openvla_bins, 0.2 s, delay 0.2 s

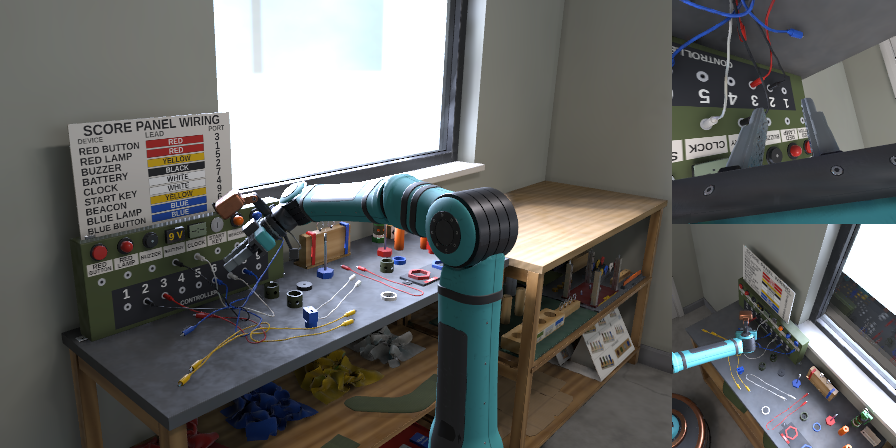R -256 93 1431, -77 63 4, 19 29 -94, 36. Camera 1508, 1 -96 -28

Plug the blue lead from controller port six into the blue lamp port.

113 154 129 128 127 128 84
